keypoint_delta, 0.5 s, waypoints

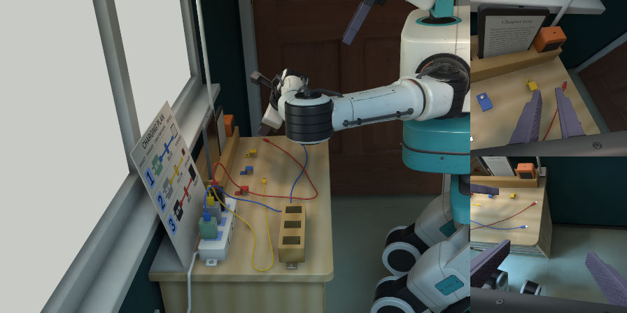R 292 432 1611, -52 85 -6, 17 16 97, 128. L 21 604 1401, -28 69 67, 43 -53 73, 24. Camera 709, -5 44 90, 99 10 0

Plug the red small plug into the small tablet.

R500500500500500500500500500 L520534598491506493458470506
